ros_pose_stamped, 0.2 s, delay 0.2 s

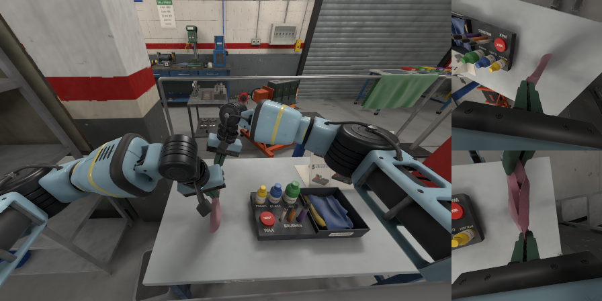R 501 7 1062, -12 29 -95, 1 96 29, 3. L 381 15 1067, 25 -28 -93, 0 96 -29, 3. Base. Camera 99 -5 1454, 79 -4 -62, -5 -100 0
right_pose: {position: {x: 0.5008, y: 0.0068, z: 1.0622}, orientation: {x: 0.005, y: -0.988, z: -0.145, w: 0.061}}
right_gripper: {position: 0.0032}
left_pose: {position: {x: 0.3806, y: 0.0153, z: 1.0673}, orientation: {x: -0.021, y: 0.981, z: -0.148, w: 0.125}}
left_gripper: {position: 0.0033}
base: {forward: 0.0000, left: 0.0000, turn_left: 0.000}

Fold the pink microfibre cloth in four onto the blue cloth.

right_pose: {position: {x: 0.5016, y: -0.0018, z: 1.1345}, orientation: {x: 0.008, y: -0.978, z: -0.200, w: 0.061}}
right_gripper: {position: 0.0030}
left_pose: {position: {x: 0.3808, y: 0.0084, z: 1.1397}, orientation: {x: -0.027, y: 0.971, z: -0.205, w: 0.123}}
left_gripper: {position: 0.0036}
base: {forward: 0.0000, left: 0.0002, turn_left: 0.001}
